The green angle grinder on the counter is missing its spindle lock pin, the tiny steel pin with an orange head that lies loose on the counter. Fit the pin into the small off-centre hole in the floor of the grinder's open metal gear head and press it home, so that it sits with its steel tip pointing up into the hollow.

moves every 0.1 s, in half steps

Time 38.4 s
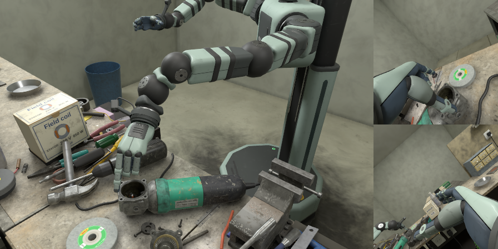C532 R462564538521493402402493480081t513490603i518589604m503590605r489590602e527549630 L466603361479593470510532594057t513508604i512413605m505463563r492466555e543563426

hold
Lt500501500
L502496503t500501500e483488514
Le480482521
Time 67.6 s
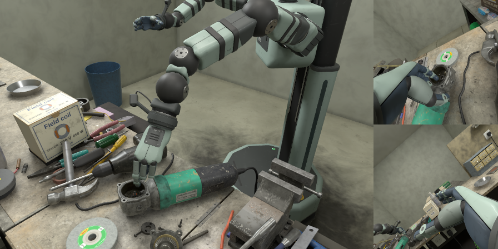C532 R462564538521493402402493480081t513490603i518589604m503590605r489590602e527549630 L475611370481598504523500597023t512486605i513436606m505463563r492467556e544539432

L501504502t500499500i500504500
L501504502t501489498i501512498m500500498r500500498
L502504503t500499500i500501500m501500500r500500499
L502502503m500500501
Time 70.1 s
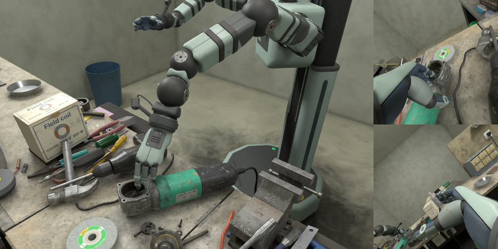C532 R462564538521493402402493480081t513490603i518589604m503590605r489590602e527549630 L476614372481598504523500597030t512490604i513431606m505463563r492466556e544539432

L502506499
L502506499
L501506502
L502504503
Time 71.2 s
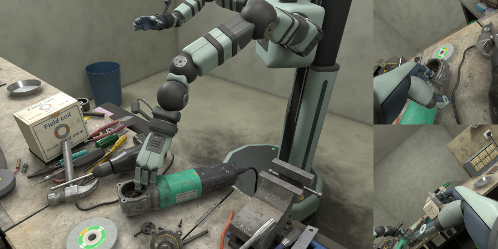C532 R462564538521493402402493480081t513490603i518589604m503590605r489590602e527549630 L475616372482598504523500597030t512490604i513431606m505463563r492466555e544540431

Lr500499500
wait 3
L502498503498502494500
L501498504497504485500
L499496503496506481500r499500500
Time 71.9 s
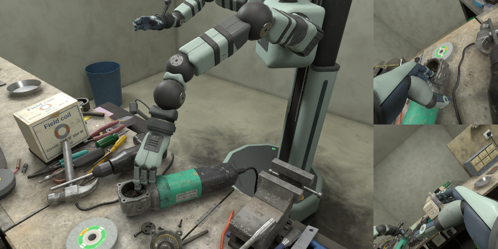C532 R462564538521493402402493480081t513490603i518589604m503590605r489590602e527549630 L476616372487599503524500597030t512490604i513431606m505463563r492466556e542541433

L499498503496506483500r500501500
L502498503496502491500
L504500502
L503500501500500500500
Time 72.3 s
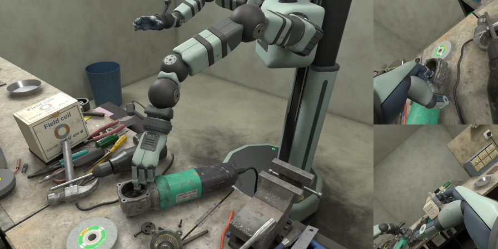C532 R462564538521493402402493480081t513490603i518589604m503590605r489590602e527549630 L476617372495600501526500596030t512490604i513431606m505463563r492467556e538543436

L503500501
hold
L502500503
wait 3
L500498500
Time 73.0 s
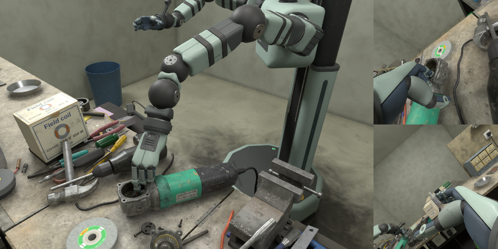C532 R462564538521493402402493480081t513490603i518589604m503590605r489590602e527549630 L476617372495600501527500596031t512490604i513431605m505463563r492467556e538543436

hold
L499498498
L498498497
L498498497
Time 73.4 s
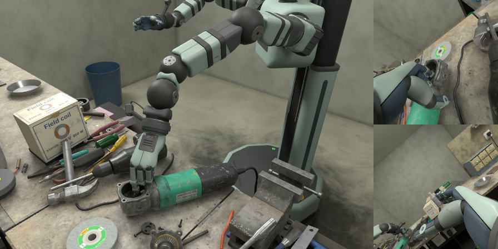C532 R462564538521493402402493480081t513490603i518589604m503590605r489590602e527549630 L475617371495600502527500596030t512490604i513431605m505463563r492467556e538545436

L501500497
L501500497
L499498498i500499499
L498498497
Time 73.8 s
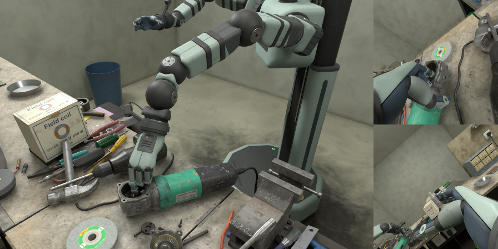C532 R462564538521493402402493480081t513490603i518589604m503590605r489590602e527549630 L474616370495600502527500596030t512490604i513432605m505463563r492467556e537546436

L498500497
Li500499500
L501498502i500499501
hold
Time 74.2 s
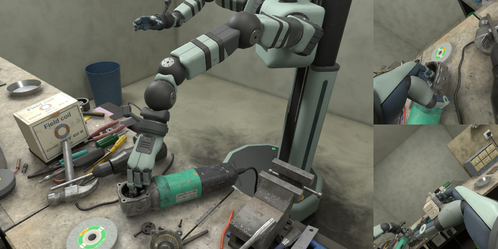C532 R462564538521493402402493480081t513490603i518589604m503590605r489590602e527549630 L473617370495600502527500596030t512490604i513431605m505463563r492467556e536547436

L504498502
L506494505
L506486505
L505478504
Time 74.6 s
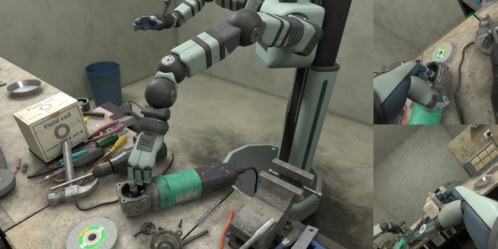C532 R462564538521493402402493480081t513490603i518589604m503590605r489590602e527549630 L474616370495600502527500596031t512490604i513431605m505463563r492467556e537546436

L504470502
L504466499
L500468490501498509500
L498478480505496518500
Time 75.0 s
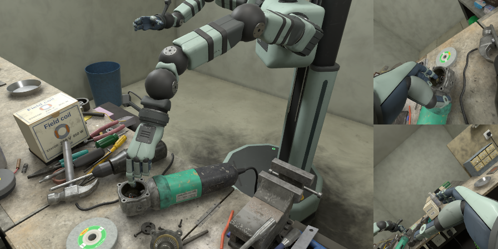C532 R462564538521493402402493480081t513490603i518589604m503590605r489590602e527549630 L473609369491600503526500597031t512490604i513431605m505463563r492467556e538543436

L496490469506496520500
L493496466505496521500
L494500470503496515500
L497500478502498510500
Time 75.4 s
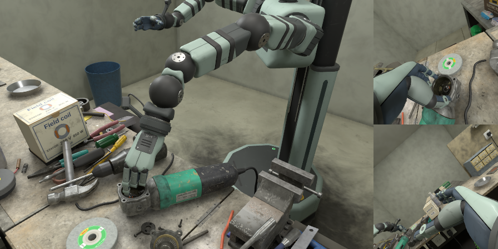C532 R462564538521493402402493480081t513490603i518589604m503590605r489590602e527549630 L471609362478597506523499597031t512490604i513431605m505463563r492467556e540547432

L499500491
L502498499
hold
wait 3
Lt500496500i500503500
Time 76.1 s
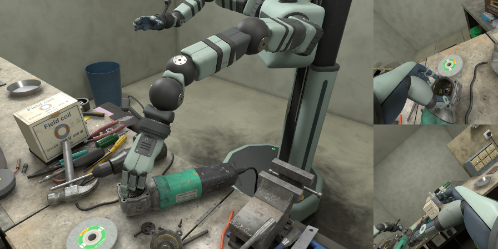C532 R462564538521493402402493480081t513490603i518589604m503590605r489590602e527549630 L471609361477597506523499597031t512490604i513431605m505463563r492467556e540550431

Lt500493500i500507500
Lt500489500i500510500
Lt500489500i500511500
Lt500490500i500511500
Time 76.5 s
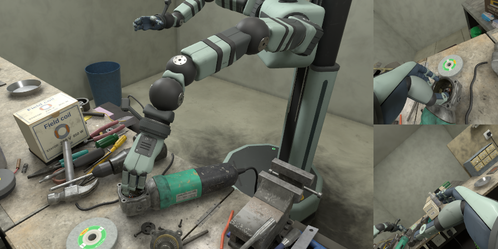C532 R462564538521493402402493480081t513490603i518589604m503590605r489590602e527549630 L471609361477597506523499597017t512481604i513440606m505463562r492467556e540550431

Lt500490500i500511500
Lt500495500i500506500
Li500505500
Lt500499500
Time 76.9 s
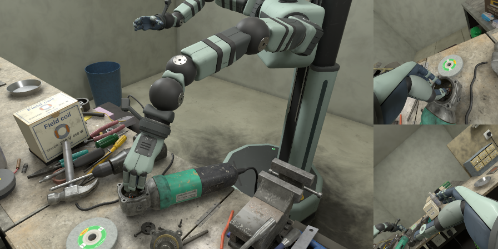C532 R462564538521493402402493480081t513490603i518589604m503590605r489590602e527549630 L471609361477597506523499597004t512473604i513449606m505463562r492467556e540550431

Lt500495499i501507498m500500499r500500499
L502498503t500499500i500501499m499500500r500499500
Lt500499500i500501500m499500500
L502500503i499497501m500500501
